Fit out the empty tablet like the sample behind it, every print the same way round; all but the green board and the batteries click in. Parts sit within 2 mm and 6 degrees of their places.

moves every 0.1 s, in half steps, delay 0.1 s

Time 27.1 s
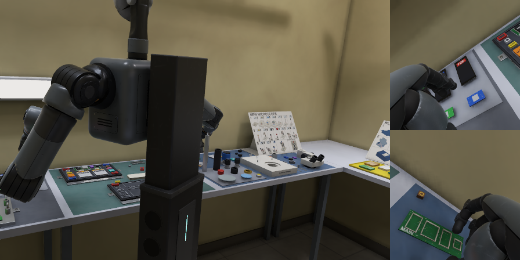C512 R514638721500600500454500589018t517522607i526570609m506544575r487540566e521565616 L353613561500600500563500422096t517513622i529394623m506393625r482393621e392592459

hold
R500500500500500500500
hold
hold
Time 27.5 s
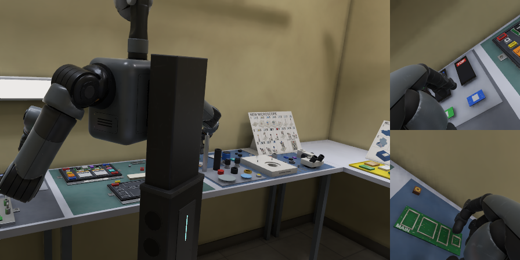C512 R514639721500600500455500589018t517522607i526570609m506544575r487540566e520565616 L353613561500600500563500422096t517513622i529394623m506393625r482393621e392592459

R480514507
R461528513
R452536517
R457534518
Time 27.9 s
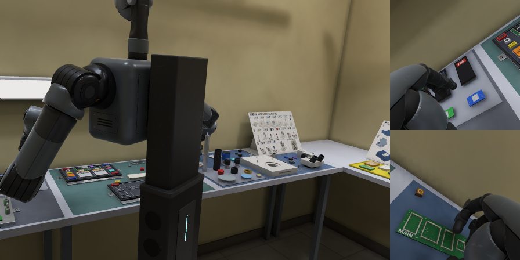C512 R509643723500600500455500589018t517522607i526570609m506544575r487540566e514567619 L353613561500600500563500422096t517513622i529394623m506393625r482393621e392592459

R474530511
R492524502
R501518498
R501512498
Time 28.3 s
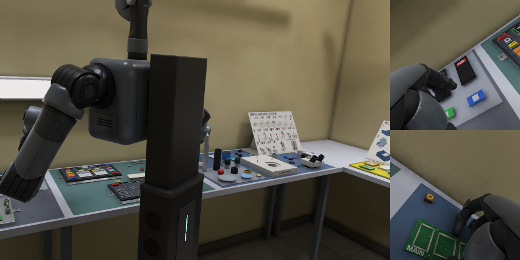C512 R504649725500600500455500589018t517522607i526570609m506544575r487540566e508568623 L353613561500600500563500422096t517513622i529394623m506393625r482393621e392592459

hold
hold
Rt500502500i500498500
Rt500505500i499496500
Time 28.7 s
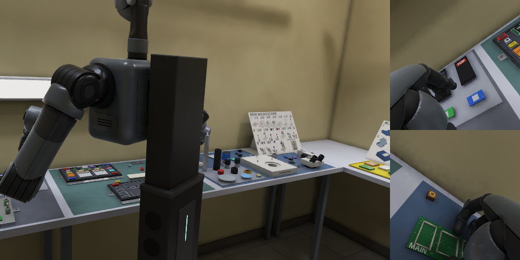C512 R504650725500600500455500589018t517522607i526570608m506544575r487540566e507569623 L353613561500600500563500422096t517513622i529394623m506393625r482393621e392592459

hold
Ri500496500
Rt500498500i500496500
Rt500499500i500499500
Rt501502499i500498499m500500497r500501498
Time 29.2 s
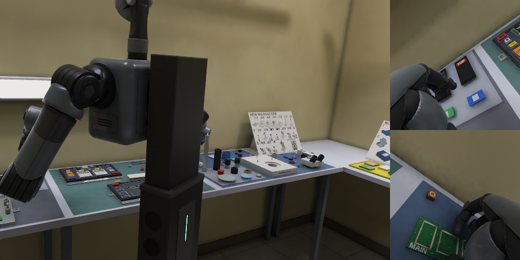C512 R504650725500600500455500589014t517524607i526565609m506544575r487540566e507569623 L353613561500600500563500422096t517513622i529394623m506393625r482393621e392592459

Rt501504499r500500497
Rt501504499i500497499m500500497r500500497
R502496501m500500497r500500497
R499488502t500503499m500500497r500500497
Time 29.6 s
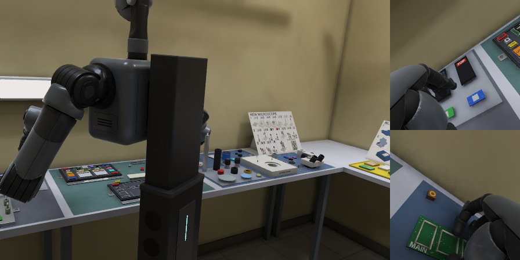C512 R504650725500600500455500589013t518526607i526566609m506544571r487540563e508569623 L353613561500600500563500422096t517513622i529394623m506393625r482393621e392592459

R499476502
R500470500m500500497r500500497
R501468498
R500470500
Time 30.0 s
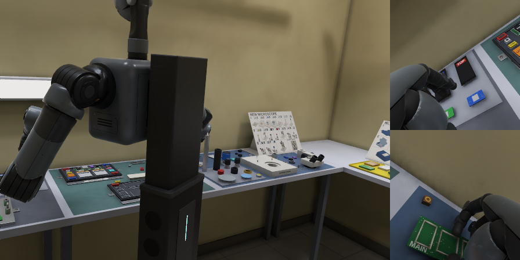C512 R504644725500600500455500589013t517526608i526566609m506544567r487540559e512568620 L353613561500600500563500422096t517513622i529394623m506393625r482393621e392592459

R499482502m500501498r500501499
hold
hold
R485486485500502500500
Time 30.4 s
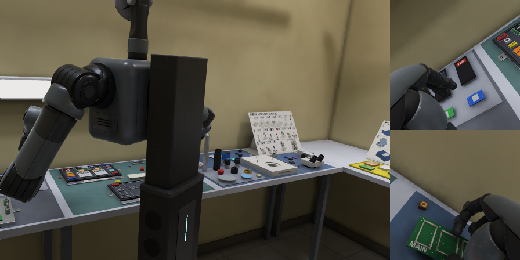C512 R504642725500600500455500589013t517526608i526566609m506545566r487541558e514567620 L353613561500600500563500422096t517513622i529394623m506393625r482393621e392592459

R470470468500504500500
R458452451503506499500
R449438439504508497500
R446434432502510496500
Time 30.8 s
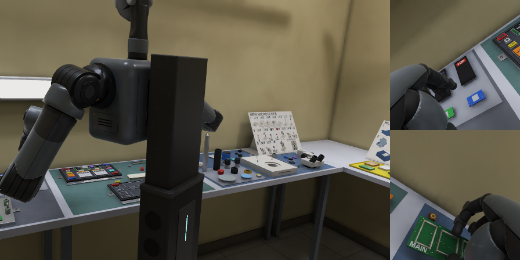C512 R496633715501600501459499591013t517526608i526566609m506545565r487541558e526568608 L353613561500600500563500422096t517513622i529394623m506393625r482393621e392592459

R446434432502510496500
R448436431502510496500
R448436431502508496500
R446440428502504496500
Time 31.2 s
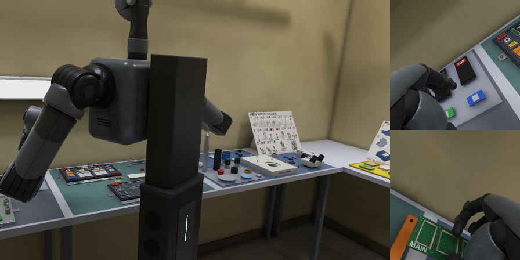C512 R485618700504600504466498594013t517526608i526566609m506545565r487541558e533569596 L353613561500600500563500422096t517513622i529394623m506393625r482393621e392592459

R444444427502502496500
R441452423502496496500
R438462421500490496500e513492475
R438478417499486497500e512492477
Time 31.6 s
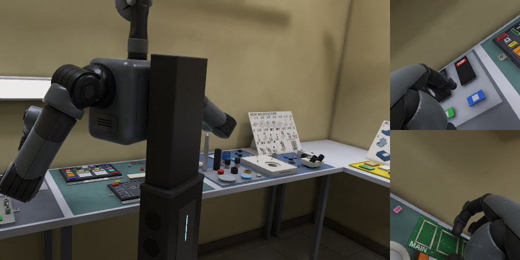C512 R473608684507600506464497593013t517526608i526566609m506545565r487541558e536569589 L353613561500600500563500422096t517513622i529394623m506393625r482393621e392592459

R437490414498482499500
R440508413497482501500
R444522413497484501500
R451536413496490503500
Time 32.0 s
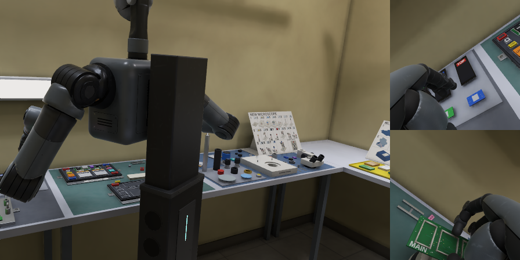C512 R460608665506600506453497588013t517526608i526566609m506545565r487541558e537570582 L353613561500600500563500422096t517513622i529394623m506393625r482393621e392592459

R457544411495496504500
R463548412497502505500
R467552414497504505500e491516441
R472558412495506504500e488512437
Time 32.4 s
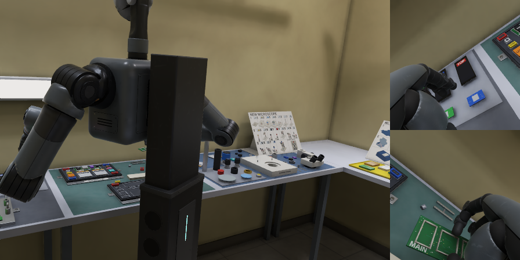C512 R452619646503600504453498588013t517526608i526566609m506545565r487541558e536574569 L353613561500600500563500422096t517513622i529394623m506393625r482393621e392592459

R477560413495508504500e484510432
R480562414495510504500
R484560416496508503500
R490558422496506503500
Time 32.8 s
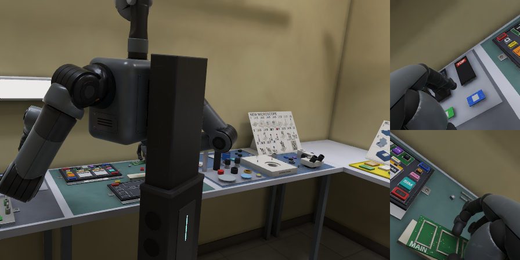C512 R447632627501600501459499591013t517526608i526566609m506545565r487541558e532575554 L353613561500600500563500422096t517513622i529394623m506393625r482393621e392592459

R492552430498506504500e497486455
R495540445e508484484
R497526462e508488493
R501514482e503494495
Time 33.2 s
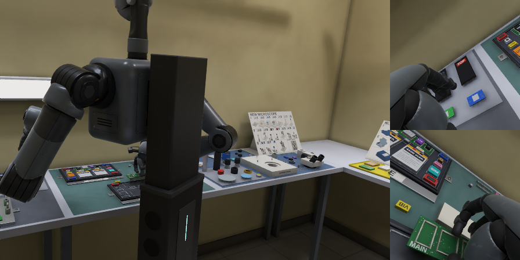C512 R446640615499600501462499592013t517526608i526566609m506545565r487541558e532573547 L353613561500600500563500422096t517513622i529394623m506393625r482393621e392592459

Re501498498
hold
hold
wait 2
R492518477e504500509
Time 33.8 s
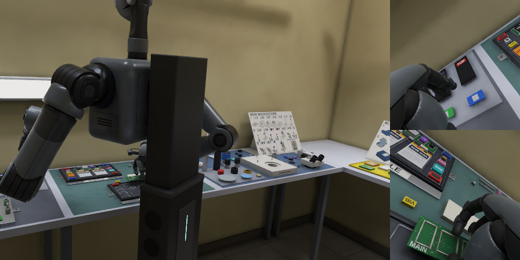C512 R446641614499600501462499592013t517526608i526566609m506545565r487541558e532572547 L353613561500600500563500422096t517513622i529394623m506393625r482393621e392591459

R485532460500502500500e501502507
R490526472e497504501
R496514491e496504500
R500510500
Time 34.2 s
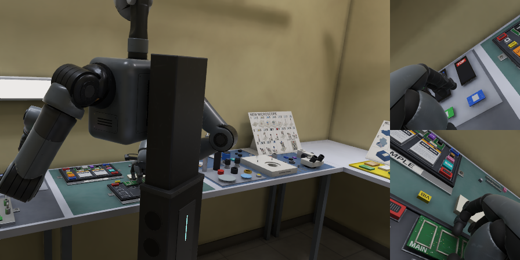C512 R444646608499600501463499593013t517526608i526566609m506545565r487541558e532573548 L353613561500600500563500422096t517513622i529394623m506393625r482393621e392592459

hold
R502502501
hold
hold
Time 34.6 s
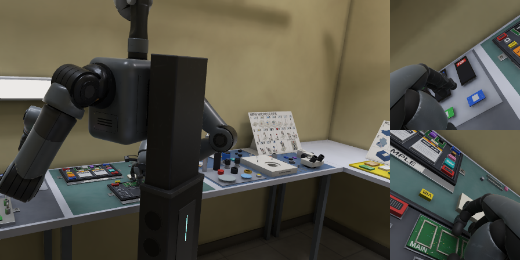C512 R444647608499600501463499593013t517526608i526566609m506545565r487541558e532573548 L353613561500600500563500422096t517513622i529394623m506393625r482393621e392591459

hold
Rt500502500r500501500
Rt500501500i500499500r500501500
Rt500499500i500501500r500499500
Rt500498500i500502500r500499500
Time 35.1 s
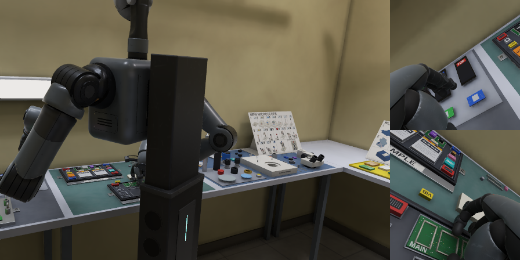C512 R444647609499600500463499593013t517526608i526566609m506545565r487542558e532573548 L353613561500600500563500422096t517513622i529394623m506393625r482393621e392591459

Rt500497500i500503500
Ri500503500m500499504r500499504
Rm500500506r500499506
Rm500500506r500499506
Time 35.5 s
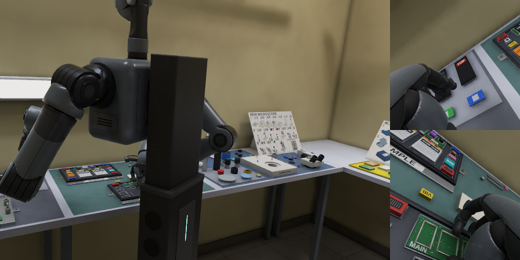C512 R444647609499600501462499593017t517523608i526569609m506544568r487540560e532573548 L353613561500600500563500422096t517513622i529394623m506393625r482393621e392591459

Rm500500504r500500503
hold
hold
R499486502 L500478500
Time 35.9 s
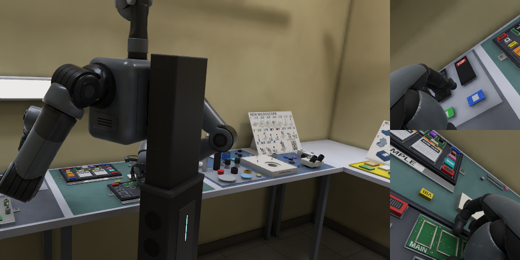C512 R444647609499600501462499593017t517523608i526569609m506544573r487540565e532573548 L353613561500600500563500422096t517513622i529394623m506393625r482393621e392591459

R498470504 L500454500
R497454514m500500501r500500501 L500430500
R495444527t500501500i500499500m500500502r500500502 L500416500
R490446553 L500416500
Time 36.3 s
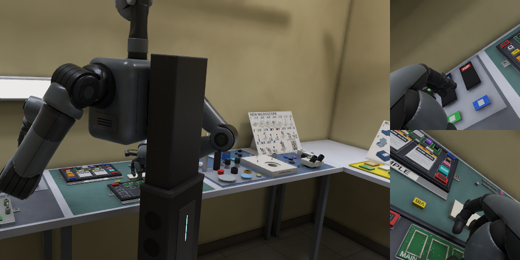C512 R444638612499600501462499593017t517523608i526569609m506544574r487540566e533573549 L353600560500600500563500422096t517513622i529394623m506393625r482393621e388590463

R486458577e492530562 L500424500
R486476590e485534574 L499442502
R485490596 L499460502
R485496596 L500480500
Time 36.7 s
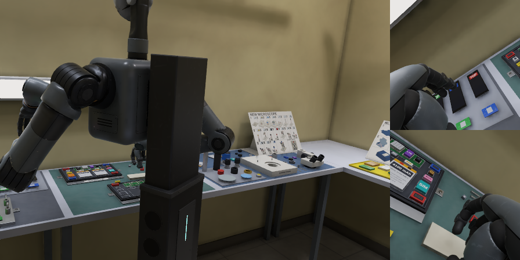C512 R441632630499600500462500593016t517523608i526569609m506544575r487540567e530579564 L353587561500600500563500422096t517513622i529394623m506393625r482393621e383588468

R485496596
R487494595501498498500
R487490595 L499500502
R487484595e474506574
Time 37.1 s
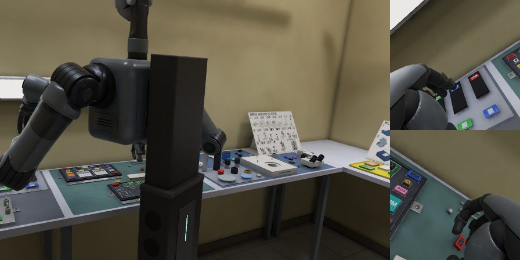C512 R437631651500600500461500592016t517523608i526569609m506544575r487540567e523584579 L353586561500600500563500422096t517513622i529394623m506393625r482393621e382588468

R488480594e475500573 L500500500
R489478585
R490480574
R492486557
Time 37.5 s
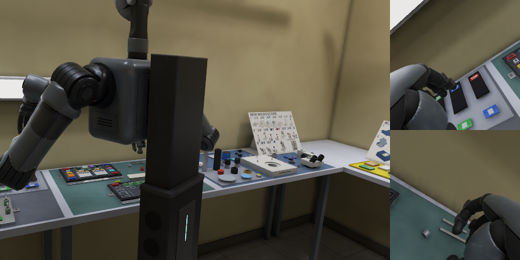C512 R434627669500600500461500592016t517523608i526569609m506544575r487540567e517584593 L353586561500600500563500422096t517513622i529394623m506393625r482393621e382588468

R494494540
R498498521
hold
R501500498500500500500
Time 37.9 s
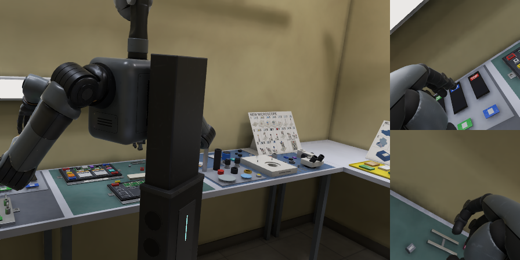C512 R434626675500600500461500592016t517523608i526569609m506544575r487540567e515584597 L353586561500600500563500422096t517513622i529394623m506393625r482393621e382588468

R501500498
hold
B499500501
B493500507
B482500520
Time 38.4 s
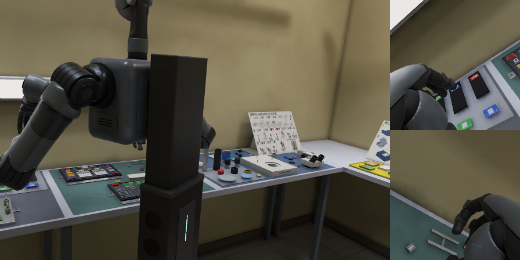C512 R434626675500600500461500592016t517523608i526569609m506544575r487540567e516584597 L353586560500600500563500422096t517513622i529394623m506393625r482393621e384588467

R502498496 B469499535
L506494492 B458498549
R504494493 B449497557
L503498495 B442497563
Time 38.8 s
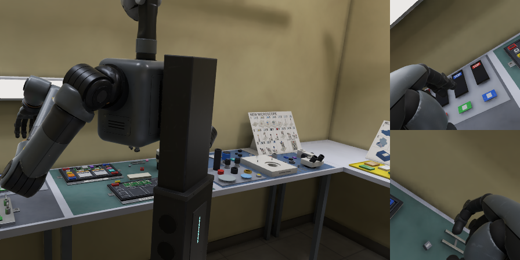C512 R428626664500600500451500587016t517523608i526569609m506544575r487540567e519584596 L361586541500600500572500430096t517513622i529394623m506393625r482393621e406588449

R500500500 B437496567
B436496568
B438496567
B443497561
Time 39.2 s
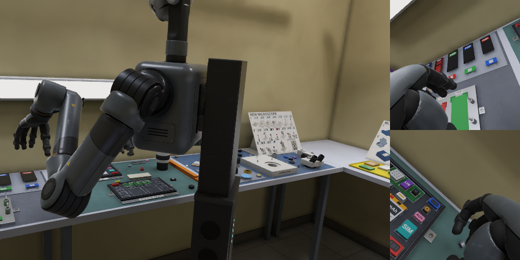C512 R424626642500600500434500575016t517523608i526569609m506544575r487540567e526584594 L383586507500600500584500446096t517513622i529394623m506393625r482393621e446588427

B450497554
B459498543
L495502504 B470499531
R498502504 B483499516
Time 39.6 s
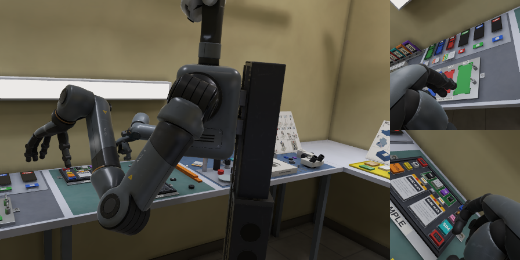C512 R423626625500600500423500564016t517523608i526569609m506544575r487540567e531584594 L404585486499600500592501460096t517513622i529394623m506393625r482393621e474588418

R498502504 L495502504 B493499505
L494504503 B495499499
B490499498
B481499497
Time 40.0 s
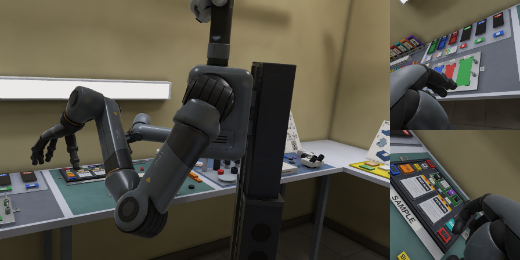C512 R424626624500600500422500563016t517523608i526569609m506544575r487540567e534584594 L407586485500600500592500461096t517513622i529394623m506393625r482393621e479588417

B474500494
B467500491
B461500490
B456500491
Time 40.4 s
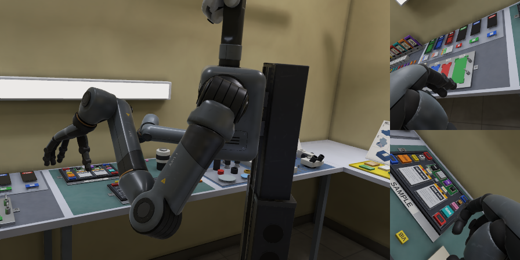C512 R439626625500600500423500564016t517523608i526569609m506544575r487540567e549584594 L420586486500600500592500460096t517513622i529394623m506393625r482393621e491588418

B451500489
B446501487
B441501486
B437501487
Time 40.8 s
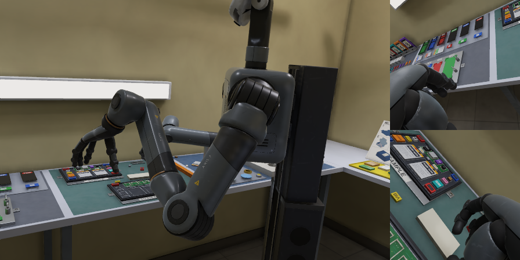C512 R464626627500600500425500566016t517523608i526569609m506544575r487540567e576584592 L441586489500600500591500458096t517513622i529394623m506393625r482393621e512588419

B433501488
B431501487
B429501486
B428501486
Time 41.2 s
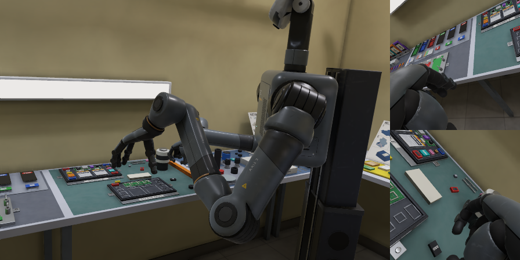C512 R498626628500600500427500569016t517523608i526569609m506544575r487540567e609584590 L471586491500600500589500454096t517513622i529394623m506393625r482393621e539588419

B428501486
B428501487
B428501487
B430501488
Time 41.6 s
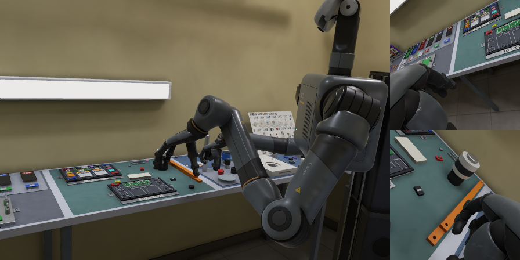C512 R535626629500600500430500572016t517523608i526569609m506544575r487540567e644584586 L502586493500600500587500451096t517513622i529394623m506393625r482393621e567588417

R500500500 B432501488
B435501489
B439501489
B442501490
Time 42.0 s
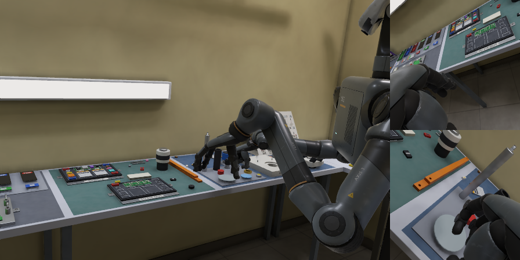C512 R570626628500600500433500574016t517523608i526569609m506544575r487540567e676584581 L531586493500600500585500448096t517513622i529394623m506393625r482393621e593588415

B447501491
B452501493
B458501494
B463501495
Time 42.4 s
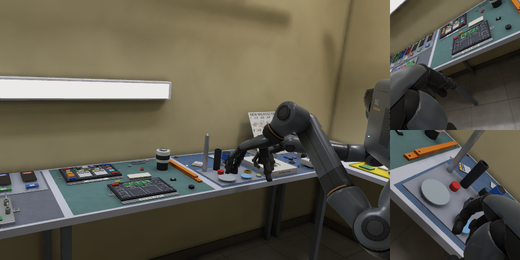C512 R596626626500600500435500576016t517523608i526569609m506544575r487540567e699584576 L554586492500600500584500445096t517513622i529394623m506393625r482393621e612588413

B470501496
B477500498
B483500499
B490500499
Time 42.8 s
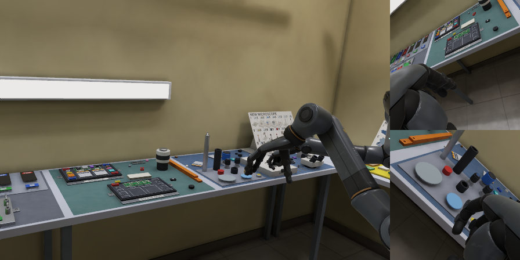C512 R610626624500600500436500577016t517523608i526569609m506544575r487540567e711584574 L566586491499600500583500444096t517513622i529394623m506393625r482393621e622588412

B497500498
B506500493
B516500484
B525500472
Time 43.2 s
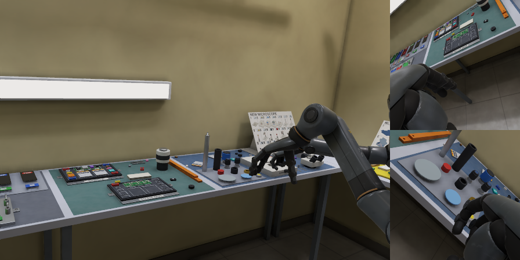C512 R611626625500600500437500577016t517523608i526569609m506544575r487540567e711584574 L566585492499600500582501443096t517513622i529394623m506393625r482393621e619588413

R496504503 L494502503 B534499462
B542498454
R501502503 B549498447
L498502504 B555497442
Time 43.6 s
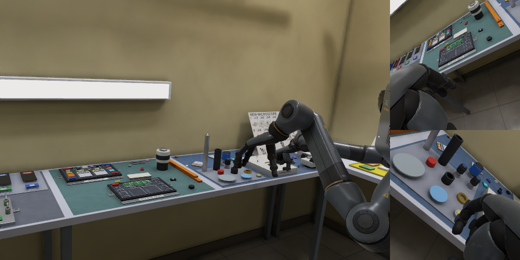C512 R614626637500600500446500584016t517523608i526569609m506544575r487540567e706584575 L553586511500600500575500434096t517513622i529394623m506393625r482393621e594588428

B561496436
R501502503 B565496432
L500500504 B568496431
B569495429
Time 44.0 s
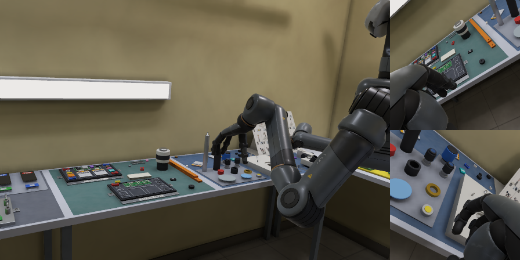C512 R620626657500600500463500593016t517523608i526569609m506544575r487540567e698584578 L536586545500600500561500421096t517513622i529394623m506393625r482393621e559588456

B569495428
B568495430
B565496435
B562496438
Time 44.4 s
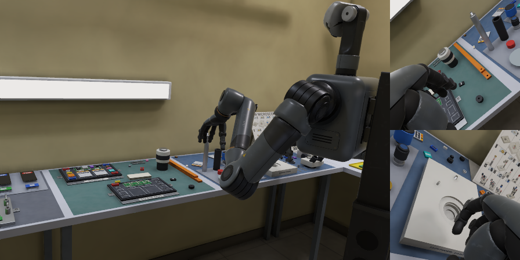C512 R632626677500600500484500599016t517523608i526569609m506544575r487540567e691584582 L525586586500600500543500410096t517513622i529394623m506393625r482393621e529588494

B556496443
B550497449
R501498498 B543497457
L502498496 B535498466
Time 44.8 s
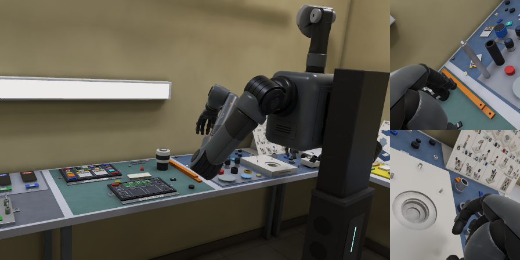C512 R643626691500600500501500600016t517523608i526569609m506544575r487540567e686584587 L523586619500600500527500404096t517513622i529394623m506393625r482393621e512588526

B526499475
L501498494 B518499486
R497498496 L499498493 B508499493
B506499497
